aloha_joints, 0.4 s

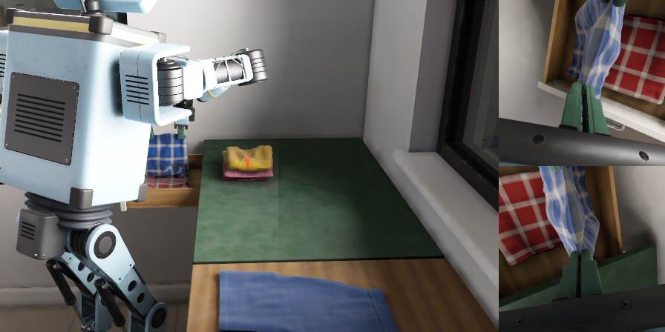R joints 106 14 -110 99 69 -53 -31, 468 43 901, 25 30 -92, 77 51 38, 2. L joints 103 32 -109 124 53 -85 42, 412 135 901, 37 13 -92, -76 -52 -39, 4. Torso joints 475. Base. Camera -994 -1099 1533, 80 47 -38, 51 -86 0
[1.792, 0.551, -1.909, 2.167, 0.927, -1.488, 0.739, 0.04, 1.848, 0.243, -1.917, 1.727, 1.200, -0.918, -0.534, 0.02, 0.475, 0.000, 0.000, 0.000]

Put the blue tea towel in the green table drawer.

[1.719, 0.495, -1.929, 2.170, 0.871, -1.503, 0.816, 0.01, 1.804, 0.287, -1.954, 1.812, 1.100, -0.916, -0.454, 0.01, 0.475, 0.000, 0.000, 0.000]
